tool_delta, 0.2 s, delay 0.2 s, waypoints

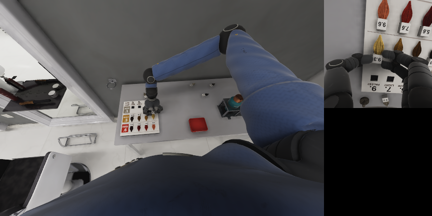R -76 803 430, -3 99 -11, -99 -5 -15, 19, tips 0 -23 158, 15 19 160, -15 18 160. Base. Head -9 59. Camera 1661, 0 86 51, 100 0 0

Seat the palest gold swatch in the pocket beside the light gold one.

R499499506499500500485t500503499i500498499m500498499 B500500500 E501499
